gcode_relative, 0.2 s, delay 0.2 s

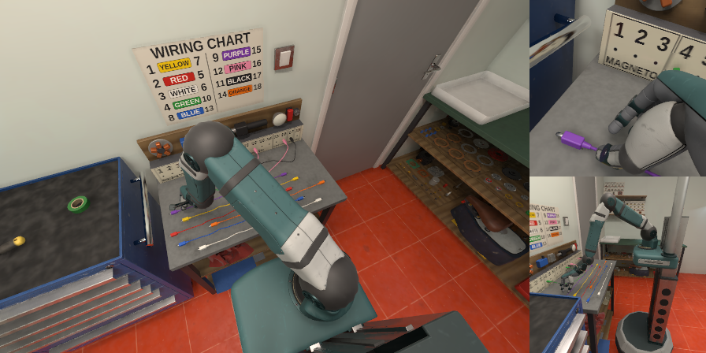R 540 340 37, -1 46 -89, 100 2 0, 8, tips 15 31 125, 16 63 126, 7 43 74. Base. Camera 10 150 828, 57 -19 -80, -32 -95 0

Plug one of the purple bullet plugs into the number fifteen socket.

G91 G1 X-2.8 Y14.7 Z-5.3 A-0.5 B0.2 C2.1 S7.6
